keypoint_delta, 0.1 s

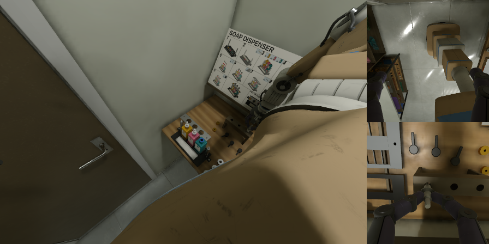R 367 610 393, 0 100 1, -64 0 77, 7, tips 0 -13 145, 0 11 146. L -383 220 23, 12 98 -14, 77 0 64, 126, tips 0 75 146, 0 -74 147. Base. Head -40 55. Camera 1618, 0 82 57, 100 0 0

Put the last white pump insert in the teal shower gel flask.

R500459500495499505504499494t500511496i500485494 L499500500501500500501501500 B500500500
